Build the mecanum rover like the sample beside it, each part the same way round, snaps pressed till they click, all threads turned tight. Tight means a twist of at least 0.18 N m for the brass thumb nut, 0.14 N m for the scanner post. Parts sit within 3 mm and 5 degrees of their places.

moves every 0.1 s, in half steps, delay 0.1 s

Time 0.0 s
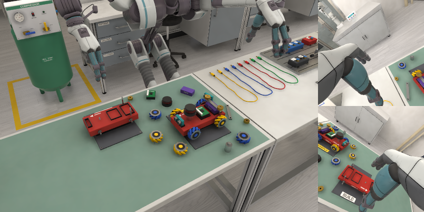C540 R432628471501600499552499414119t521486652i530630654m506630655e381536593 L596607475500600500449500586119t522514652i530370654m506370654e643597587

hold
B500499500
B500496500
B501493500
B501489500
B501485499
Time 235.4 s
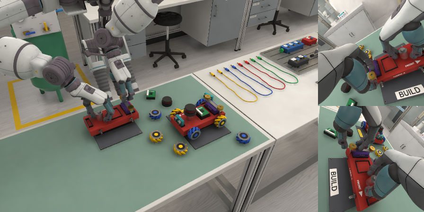C540 R434673448500600500598500482036t521529653i533585655m509586654e301594481 L455665473503600497440505579035t522470653i533414655m508414654e524540514

hold
Ri501504501
Ri501504500 Lt499499500i500502500m501501500
L500500496500500502500t499495500i500505500m501504500e516512503
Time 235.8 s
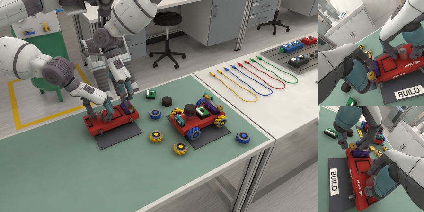C540 R434673448501600500598499482036t521529653i534586655m509586654e301594481 L454665473503600497440505580035t522470653i533415655m509414654e524540514

Lt499492500i500509500m500508500e524522503
Rt501497501 Lt500490501i500505500m500510501e520528501
L500502496500502500500t500492501i500506500m500504501e518526501
L500502496t500503500i500505500m500504500e522526499
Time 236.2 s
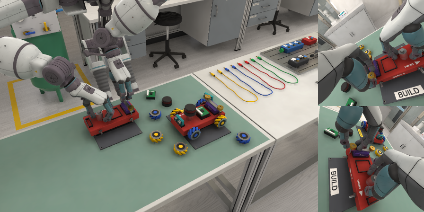C540 R433673448500600500598500482036t522530653i534587654m509586654e301594481 L454665473503600496440504580021t521463654i533422655m509422655e528545514

Ri500504501 L500502496500508500500t501495498i500503499e528532505
Rt500496501m499501501 L500504496500544500500t502486495i499505498m499507497e555520524
L502506498500582502500t503475492i499508496m499509495e579492549
Re500502500 L504500498498602502500t502475492i499509497m499511495e582466563
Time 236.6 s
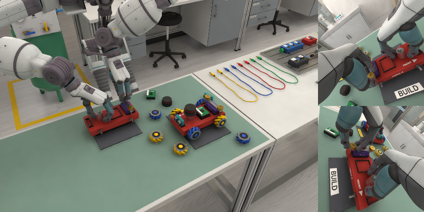C540 R433673448500600500598500482036t522530653i534587654m509586654e301594481 L454665473502600496459504591017t522462653i533426654m509424654e539548519

L504500498498606502500e578462567
Rm501501500 L504500496500604502500t500477492
Ri501503501 L504500496500600502500i498508497e535454547
L504500494500596502500t499477492
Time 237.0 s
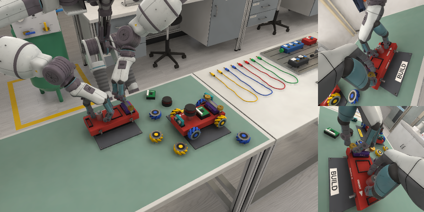C540 R434673448500600500598500482036t521530653i533587654m509586654e301593481 L454665473500600496533504594015t523461653i534427654m508424654e550539530

Ri501504502 L502498492500594502500
Rm500501501 L502498492502592502500
Rt501496501 L500498490502592502500
Rm499500500 L500498490502598502500e431476466
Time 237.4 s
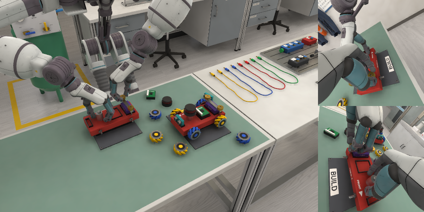C540 R434673448500600500598500482037t521529653i533585655m509587655e301593481 L455665473497600497586504552015t523461653i533426654m508424654e540527529

L500498492502602500500e435498460
L500500492502604500500t497477492e432516452
Ri502506501 L498500492502606500500e440534450
Rm501500500 L496498494502608500500e475568455
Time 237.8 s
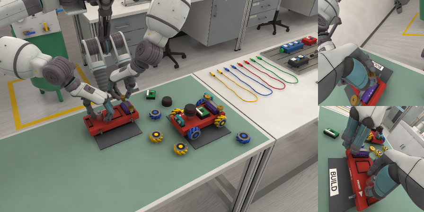C540 R434673448501600500598499482037t521529653i533585655m508587655e301593481 L455665473495600500598505479015t523461653i533426654m508425654e528531520

L496498494502608498500e499598458
Ri501506500 L496500492500612498500e507620460
Ri501507500e500504500 L496500494500616498500e499632462
Rt500497501 L496500494500616498500e487636464
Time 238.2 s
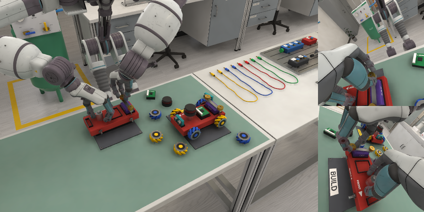C540 R434673448500600500598500482037t522529653i534586655m509587654e301593481 L455665473497600503551504414015t523461653i533426654m508424654e529555512

L494502494500614498500e479634469
Ri500506501 L496502494500578496500t496478493e481592481
Ri500506501m499499500 L496500496500532496500
L496500498502508498500
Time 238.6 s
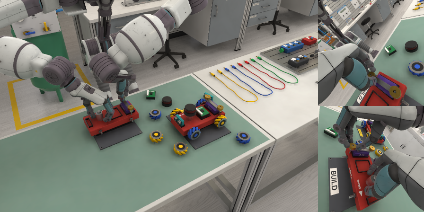C540 R433673448499600500598501482036t522530653i534587654m509587654e301593481 L455665472500600503488503401015t522460652i533426654m508423654e527573508

hold
hold
Rt500495500 L498500498500494500500t498482494i499508498m500510496e508514502
L498500498500482500500t499492498i499503499m500505498e518522507
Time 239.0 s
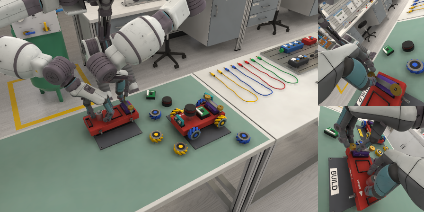C540 R433673448499600500598501482036t521530653i534587654m509587654e301593481 L455665472500600504487504401015t521460653i533426654m508423654e527575508

L498498498500446500500t500501500i500499500m500501500e547536522
Ri500506502m501500501 L498498498500410500500m499500500
L500498498500392500500t501501500m500499500
L502498498500390502500i499500500
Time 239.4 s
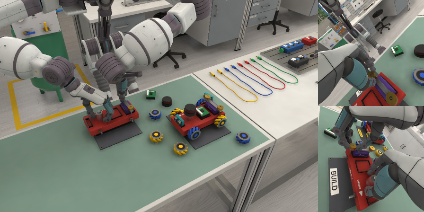C540 R434673448500600500598500482036t521529653i534586654m509586654e301593481 L454665472499600503533503406019t520462653i534423654m508422655e540580515

Rt500496501 L502498498500394502500t501502500i499499500m500497500e596488567
Ri501507501 L502500498500396504500t501506500i499494500m500494500e586468567
Rm500502500 L500500498500394504500t501508500i500491500m500493500
L502500498500392504500t500506500i500491500m501495500
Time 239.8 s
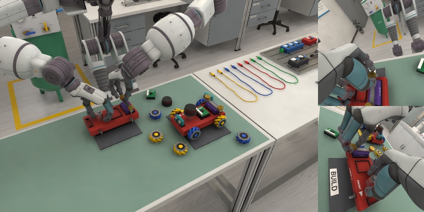C540 R434673448501600500598499482036t521529653i533586655m509586655e301593481 L454665472497600501590503457026t522466653i533420654m508418655e558574528

Rt500496501 L502500500500408504500i500496500
L500498500500428504500
Rt501497501 L498500500500440502500i500501500
L498502498500444500500
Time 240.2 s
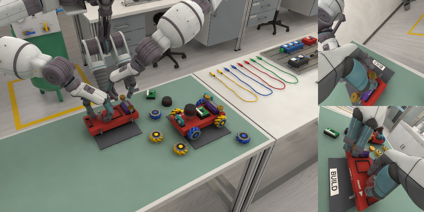C540 R434673448500600500598500482037t521529653i533586655m509587654e301593481 L455665473496600499598504519035t522470653i533413654m509414655e562556535

Ri501507501 L498502498498452500500
L498502500498460500500
L500504500500462500500
L502506496500464500500e371396472
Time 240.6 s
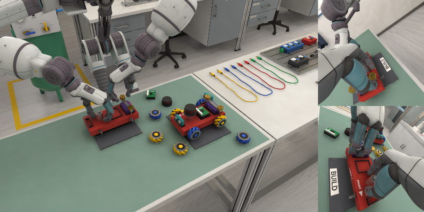C540 R433673448500600500598500482037t521530653i534587655m509587654e301593481 L454665473496600498586505551035t521470653i533414654m509414655e539526529

L504506496500464498500e397432481
L504506496500464498500e430460488
L504504496500478498500
L504504498500492498500
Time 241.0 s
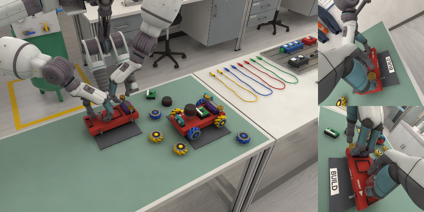C540 R433673448500600500598500482037t521530653i534587655m509587654e301593481 L454666473496600497570505572035t521470653i533414654m509414655e525517526

hold
Rm499500501
Rt500496501
hold
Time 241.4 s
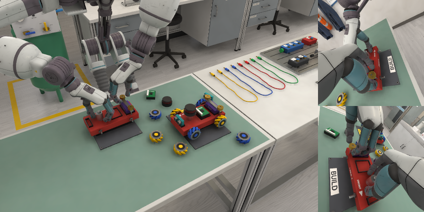C540 R433673448500600500598500482036t521530653i534587654m509587655e301593481 L455666473497600497569504573035t521470653i533414654m509414655e523516526

Ri501506502 L498502498
Rt501495501 L498502500
hold
Rm501501500
Ri501507501
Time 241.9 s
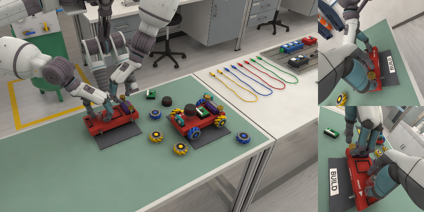C540 R434673448501600500598499482036t521529653i534586655m509587655e301593481 L454666473497600497569504572035t521470653i533414654m509414655e523516526

hold
Ri501508501 Lt500498500i500502500m500504499
Lt500494500i500506500m500507499e514506502
L502502496500502500500t500491500i500509500m500510500
Lt500489500i500510500m500504500
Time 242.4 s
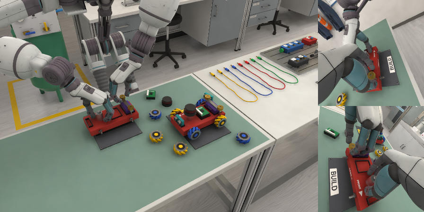C540 R433673448501600500598500482037t522530653i534586655m509587655e301593481 L455666473497600497569504572025t522465653i533419654m509421654e525517526

Ri501508501 Lt500497500i500504500m500504500
Rt500496501 L498502498t500501500i501500500m500501500e514506502
L498502498500518500500t501491497i499504498m500505498e548530508
L498502498500554502500t502478493i498510497m500510496
